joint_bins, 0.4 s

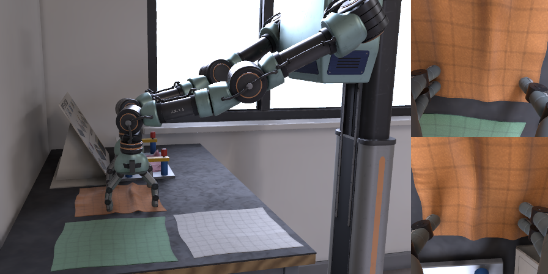R joints 54 -13 21 -5 -76 11, 639 -87 17, 1 5 -100, 100 1 1, 104, tips 0 -61 145, 12 59 147, -12 60 146. L joints 54 -13 22 -5 -76 11, 640 91 17, 1 -5 -100, -100 0 -1, 104, tips 0 62 146, 12 -59 147, -12 -61 147. Torso joints 761. Base. Camera 682 1234 426, -21 -96 -19, -98 21 1

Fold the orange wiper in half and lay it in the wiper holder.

123 128 137 127 124 127 95 128 144 126 128 114 128 128 114 127 120 128 142 127 121 127 89 128 108 127 128 145 128 128 145 127 128 128 128 128
